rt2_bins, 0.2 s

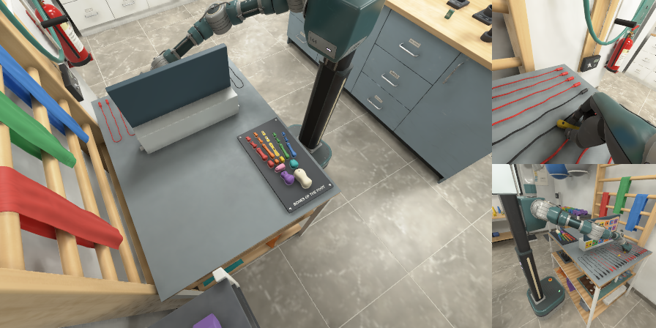R 700 -513 815, 39 16 -91, 37 -93 0, 0, tips 16 35 125, 16 56 126, 7 44 72, -10 40 63, -21 39 57. Base. Camera 852 473 1692, -30 -38 -88, -76 65 -2

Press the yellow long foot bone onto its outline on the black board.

0 128 128 140 127 129 132 255 128 129 128 128 127 128 128 128 126 128 128 127 129 128 127 128 128 128
